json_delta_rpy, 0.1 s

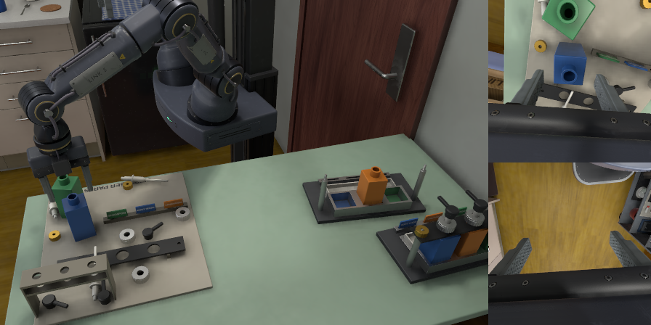R 251 -280 305, 0 0 -100, 0 100 0, 110. L 523 403 144, 0 0 -100, -100 2 0, 71. Base. Camera 510 1196 775, -37 -69 -62, -88 47 1

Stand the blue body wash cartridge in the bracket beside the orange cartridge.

{"left": {"position": {"x": 0.1, "y": 0.4, "z": -7.3}}}
